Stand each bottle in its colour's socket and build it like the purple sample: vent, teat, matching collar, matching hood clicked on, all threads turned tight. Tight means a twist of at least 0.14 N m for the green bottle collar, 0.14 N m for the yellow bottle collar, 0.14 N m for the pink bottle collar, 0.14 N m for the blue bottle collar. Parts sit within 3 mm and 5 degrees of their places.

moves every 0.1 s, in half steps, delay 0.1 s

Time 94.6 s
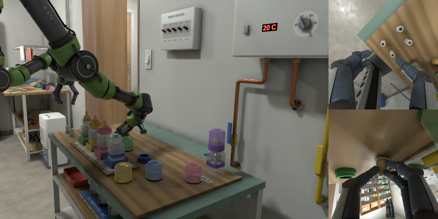C510 R449588553434573518462489408012t500483645i512516646m488507648e431504468 L375553587500600500598500482055t500537645i512464646m488464647e331520511

Ri500497499
Ri500497499m500489496
Rt500502499i500497499m500488495
Rt500503499i500497499m500486495
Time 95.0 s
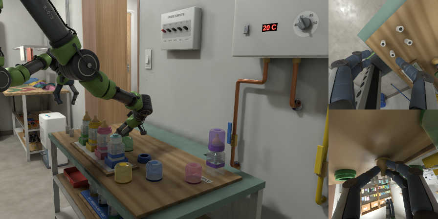C510 R449589553433572518462489408011t500485644i512515646m488510649e432504469 L375553587500600500598500482055t500537645i512464646m488464647e331520511

hold
Rt500501500i500499500m500493498
Rt500499500i500501500m500499500
Rt500498500i500502500m500501499
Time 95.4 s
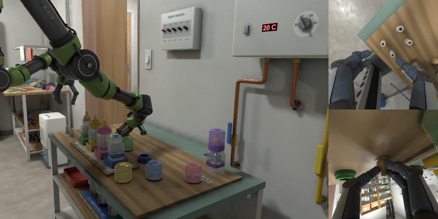C510 R449589553434573518462489408011t500485644i512515646m488511649e432504469 L375553587500600500598500482055t500537645i512464646m488464647e331520511

Rt500496500i500503500m500502499
Rt500495501i500505500m500502499
R496500499t500490501i500509500m500509498
Rt500480501i500517501m500524497
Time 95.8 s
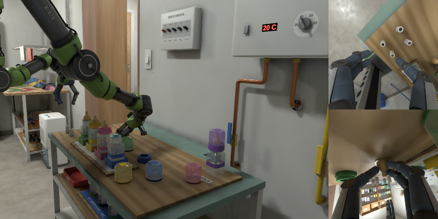C510 R449589553434573518462489408021t500480644i512519646m488515648e432504469 L375553587500600500598500482055t500537645i512464646m488464647e331520511

Rt500481501i500517501m500524498
Rt500488501i500512501m500516499
Ri500506500
hold
